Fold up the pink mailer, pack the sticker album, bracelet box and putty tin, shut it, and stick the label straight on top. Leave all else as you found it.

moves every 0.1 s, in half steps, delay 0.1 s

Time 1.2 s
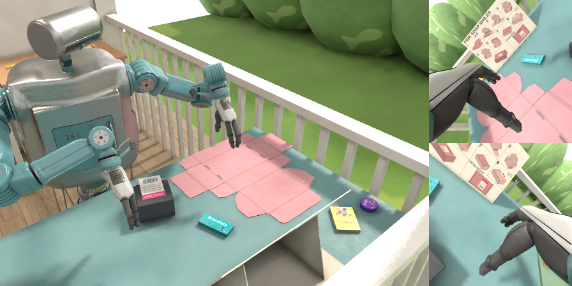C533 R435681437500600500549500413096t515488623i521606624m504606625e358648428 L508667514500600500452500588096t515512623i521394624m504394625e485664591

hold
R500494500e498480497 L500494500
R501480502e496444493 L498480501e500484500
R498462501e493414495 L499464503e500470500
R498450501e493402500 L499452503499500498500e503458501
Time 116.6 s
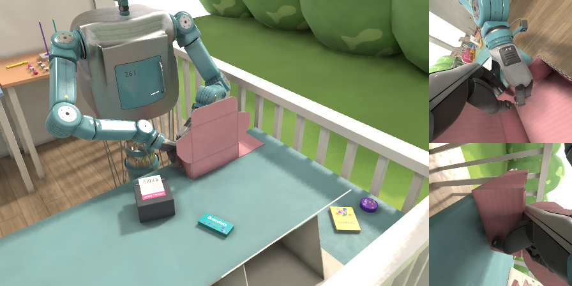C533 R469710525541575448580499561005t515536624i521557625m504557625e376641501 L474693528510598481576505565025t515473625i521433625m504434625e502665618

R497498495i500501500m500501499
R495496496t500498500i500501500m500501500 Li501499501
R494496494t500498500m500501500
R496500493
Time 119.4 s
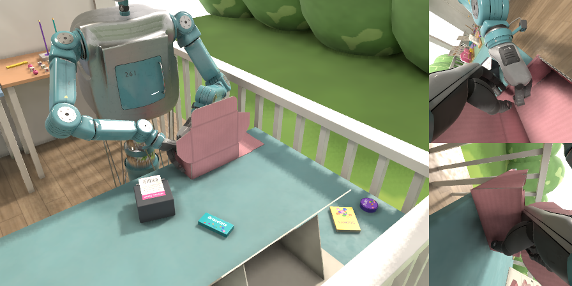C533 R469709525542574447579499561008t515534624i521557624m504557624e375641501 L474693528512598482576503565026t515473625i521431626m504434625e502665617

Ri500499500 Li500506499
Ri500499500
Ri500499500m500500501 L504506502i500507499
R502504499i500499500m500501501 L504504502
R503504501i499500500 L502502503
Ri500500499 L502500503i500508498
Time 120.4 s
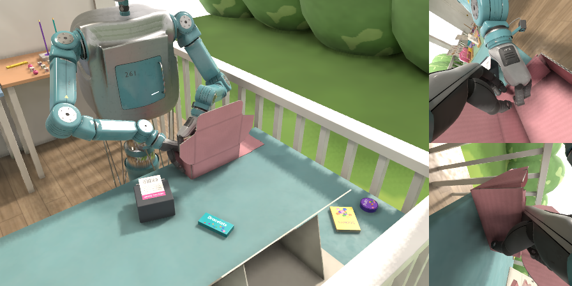C533 R470710525541574447579499561011t515534624i521559624m504560625e376641501 L475693529513598483576501565022t515473625i522438625m504434625e503664617

Ri500499501
hold
Ri500499500
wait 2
L499500498
hold
L500500500
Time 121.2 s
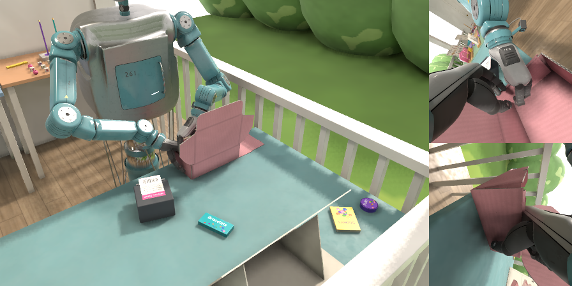C533 R470710525541574447579499561011t515533624i521560625m504560625e376641501 L474693528513598483576501565024t515473625i522434625m504434625e503664617

Rt501500500i500499499
hold
Rt500499500m500496500
Ri500501500
Rt500501500m500501500
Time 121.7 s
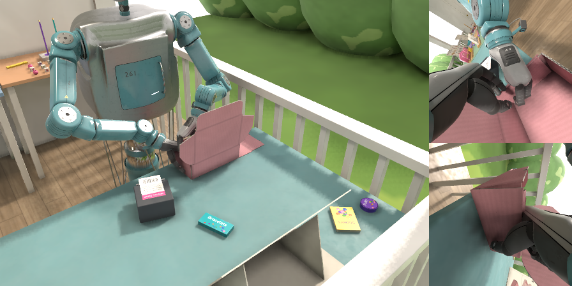C533 R470710525541574447579499561011t515533624i521560625m504558625e376641501 L474693528513598483576501565024t515473625i522434625m504434625e503664617

Rt500506499i500499500m500501500
Rt501510498i500496499m501499499
Rt501511497i500494498m501497498
Rt501509497
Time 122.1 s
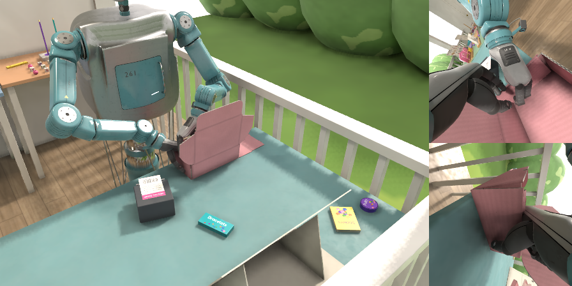C533 R469710525541574447579499561009t515535624i521559625m504559625e376641501 L474693528513598483576501565024t515473625i522434625m504434625e503664617

R500500500i499495499m500496499
hold
L499504498
Rt501507498 L497508499
Rt501508498 L497510499
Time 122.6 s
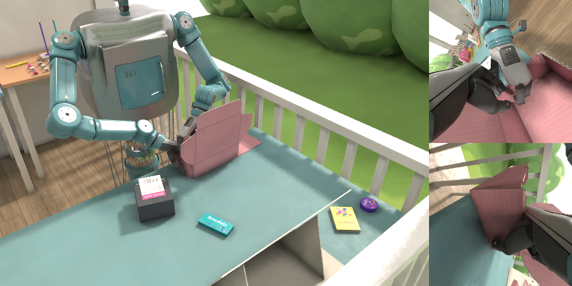C533 R469710525541574447579499561006t515536623i521557625m504557625e376641501 L474693528513598483576501565024t515473625i522434625m504434625e503664617

L500512500
L500514500i500497500
L500516500i500496501
L498516501i500494501
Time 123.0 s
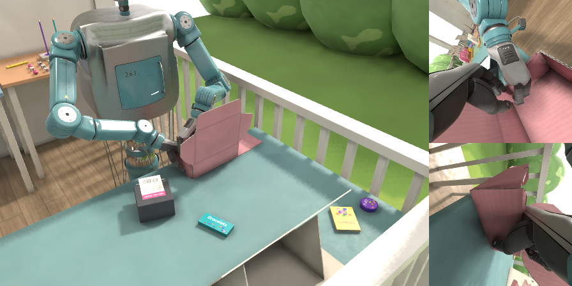C533 R469710525541574447579499561006t515536624i521557625m504557625e376641501 L474694528512598483576502565022t515473625i521438624m504434625e502665617

L499518503i500493502
Li500492502m500499501
hold
Li500491502
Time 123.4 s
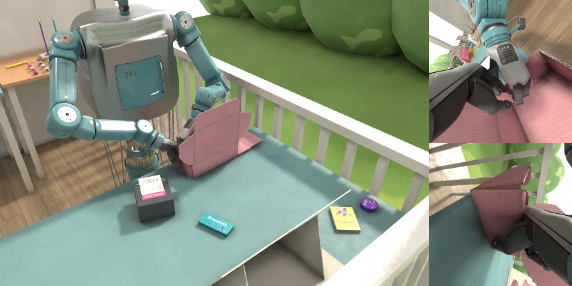C533 R469710525541574447579499561006t515536624i521557625m504557625e375641501 L474695528512598482576503565022t515473625i521437624m504434625e502665618

Lm500499501
Rt501510497 L500506500i501492502
L500498500
L500492500i501495501
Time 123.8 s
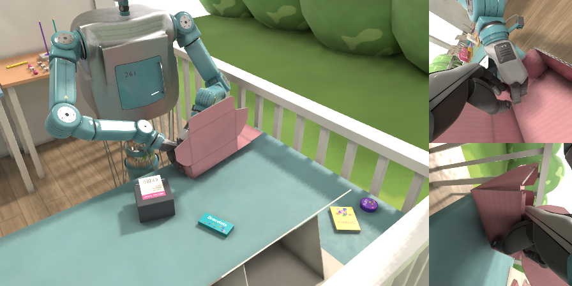C533 R469710525541574447580499561006t516536624i520556624m504556624e375641501 L474696528512598483576502565025t515473625i521433626m504433626e502665618

L497490499
R501500502 L497490499i500497500
L496488498i500498500
L496488498
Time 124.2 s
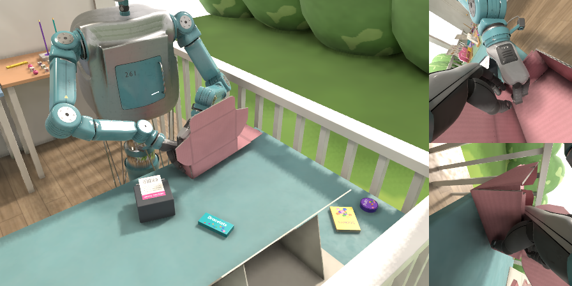C533 R469710525542574447579499561005t516536624i520556625m504556624e375641501 L474694528513598483576501565026t515473625i521431626m504433626e502665617

L496488498
L496492498i500498500
Li500502500
Li500503499
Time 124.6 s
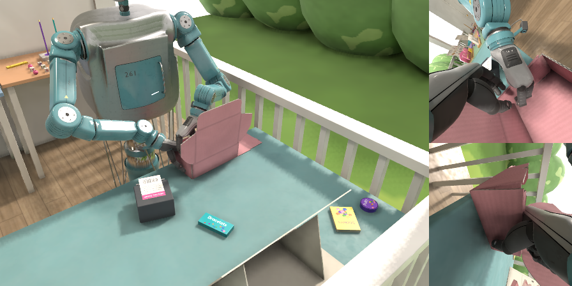C533 R469710525541574447579499561005t515537624i520557625m504557625e376641501 L474692528513598483576501565026t515473625i521430626m504433626e502664616

Li500503500
Li500502500
L500502500i500501500
L501506502
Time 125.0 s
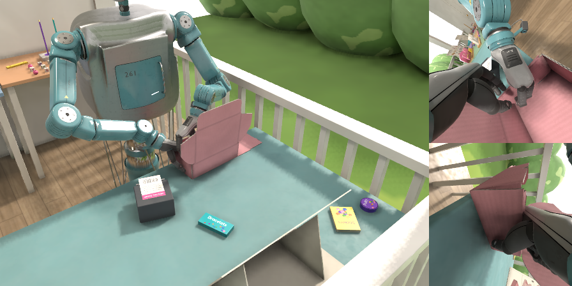C533 R469710525541574447579499561005t515537624i520557625m504557625e376641501 L474692528513598483576501565025t515473625i521433626m504433626e502664616

L501510502
L500512500
L500512500
L503516501
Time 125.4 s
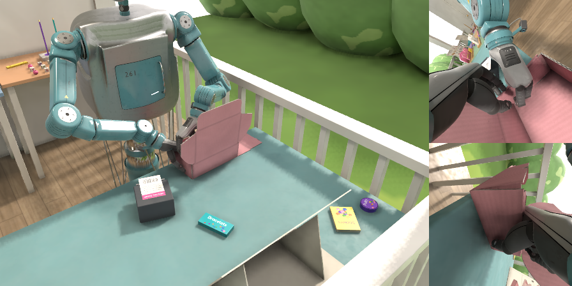C533 R469710525541574447579499561005t515537624i520557625m504558625e376641501 L473693528512598483576502565024t515473625i521435625m504433626e502664616

L503520501
L504524502i500497501
Rt502509497i500495498m500495498 L504526502
hold
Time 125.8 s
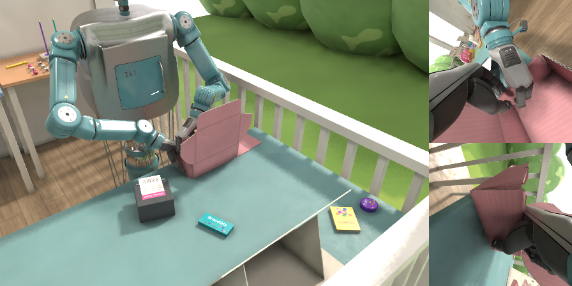C533 R469710525541574447579499561005t515537624i521557625m504558625e376641501 L473693528511598482576503565023t515473625i521437624m504433626e502665617

Li501494502
Li501493502
hold
R498498497500496500500t501504499i500498499m500498499 Li501492503
R494496494500492500500t500501500i500501500m500500501 Li501491503
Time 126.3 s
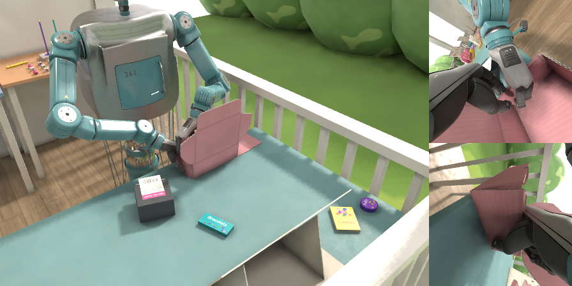C533 R469710525542574447579499561005t515537624i521557625m504557625e376642501 L473693528511598481576504565023t515473625i521437624m504433626e502665617

R492496491t500499500m500501500
R491498489500496500500t500498500i500501500m500501499 Li501490503
R492502491t500497500i500500499m500501499 Li501490502
R495506491t500496500i500500499m500501499
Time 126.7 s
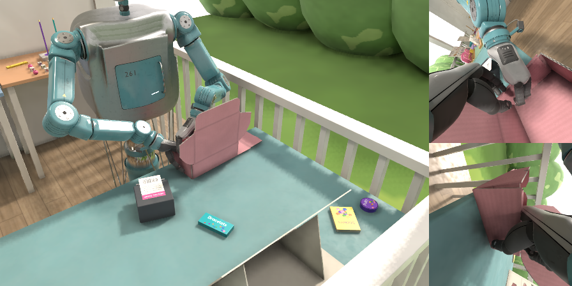C533 R468709524544574449576499565011t515536624i521562626m504562626e374640500 L473693528511598481576504565024t515473625i521435626m504433626e502665617

R499510494t500494500i500503499m500504499
R500514496i500504500m500504499
R500514496t500496500i500504500
R498516497i500502500m500501500 Li500502501
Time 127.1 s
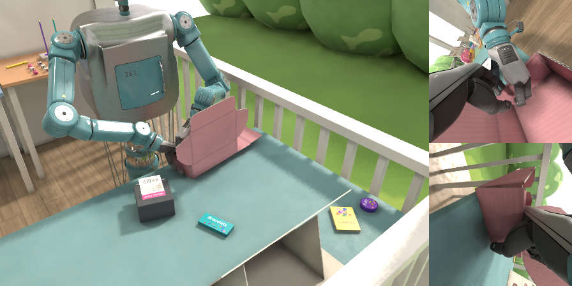C533 R468710524544575450576498564020t515530624i521565625m504565625e374640500 L473694527511598481576504565028t515473625i521426626m504433626e502665617

R497518495i500499500 Li500504500
Li500505500
Li501506499
L506522503i501508499
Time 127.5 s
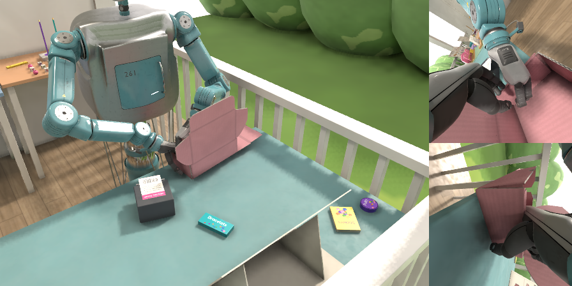C533 R468711524543576451577498564022t515529624i521565625m504566625e374640500 L473694527511598481576504565028t515473625i521426627m504433626e502665617

Li501509499
Li500509499
Li500510498
Li500511498
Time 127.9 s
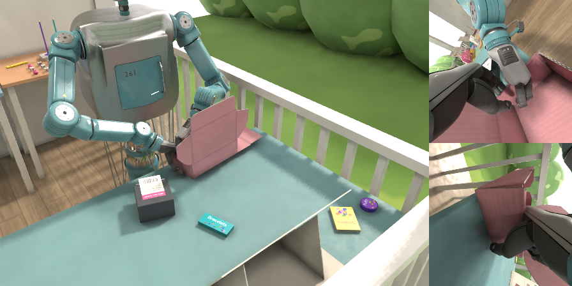C533 R468711524543576451577498564022t515529624i521565625m504566625e374640500 L473694527511598481576505565027t515473625i521429626m504433626e502665617

Li500511498
Li500511498
Li500512498
Li500512497
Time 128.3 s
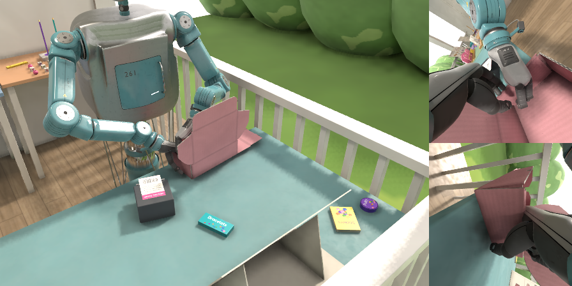C533 R468711525542576451577499564022t515529624i521565625m504566625e375640500 L473694527511598481576505565026t515473625i521431626m504433626e502665617

hold
Li500512497
hold
Li500512497
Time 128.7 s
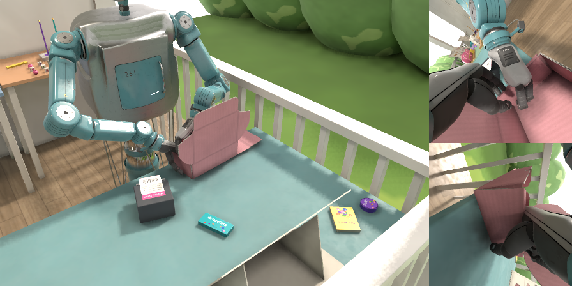C533 R468711525542576450577499564022t515529624i521565625m504566625e375640500 L473694527511598481576504565025t515473625i521432626m504433626e502665617

hold
L511520507
L514520508i500512497
R494516490 L515520510i500513497
L515522510
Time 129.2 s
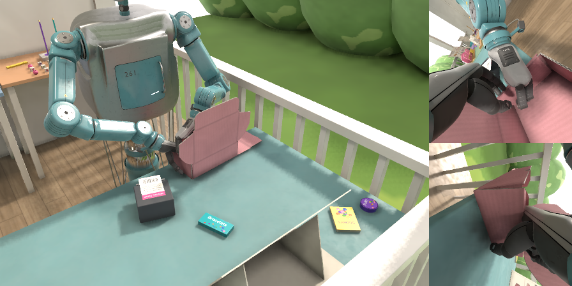C533 R468711525542576450577499563022t515529624i521565625m504566625e375640500 L473694527511598481576504565025t515473625i521432625m504433626e502665617

R493518488
R493522488 Li500515496
R493524488 L511522507
Li500516496
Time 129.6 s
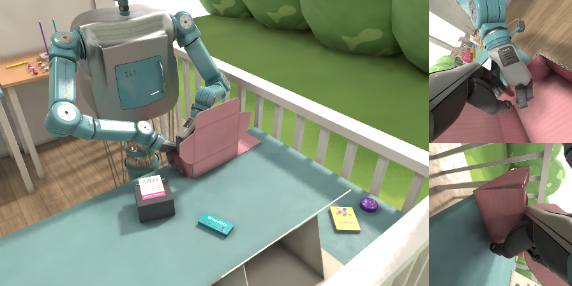C533 R469711525541576450577499563022t515529624i521565625m504566625e376640500 L473694528511598481576505565026t515473625i521431626m504433626e502665618

R492524486
Re482518508
Li500517495
hold
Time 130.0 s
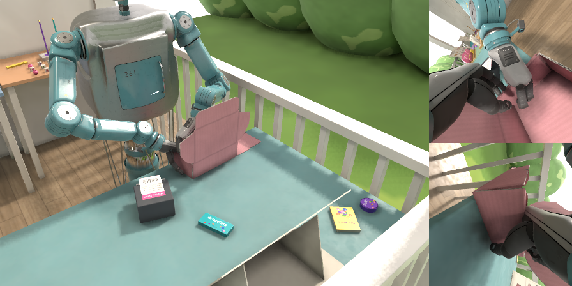C533 R469711525541577451577499563022t515529624i521565625m504566625e376639500 L473694528511598481576505565025t515473625i521432626m504433626e502665618

L508518507t500495499i500507498m500505499
R496520489 L506508506t500494500i500502500m500506500
R497518490 L504498502i500501500m500506500
L499490498t500496500i500501500m500505500
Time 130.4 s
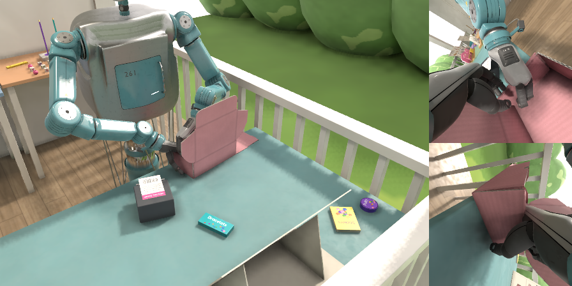C533 R468711525541577451577499563022t515529624i521565625m504566625e376639500 L474694528511598482576503565020t515470624i521432626m504437625e502665618

R497518490 L496486493t500495500m500506500e494500485
L494490490t500495500m500506500
L493498488t500495500m500506500
L494502490t500495500m500506500
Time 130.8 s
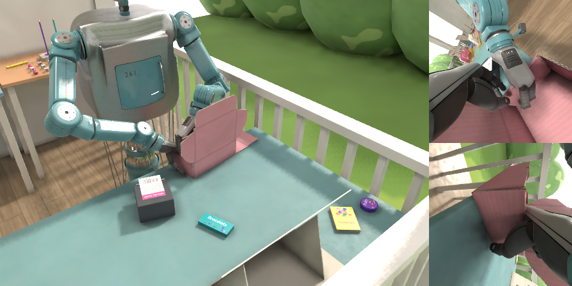C533 R469711525542576451577499564022t515529624i521565625m504566625e376640500 L473692527513598483576502565011t515464625i521433626m504444626e501665615

L496502493t500495500
Lt500497499i500502499m500501499
Lt501487495i499511497m500505497
L501502497t503475488i499520494m501509495
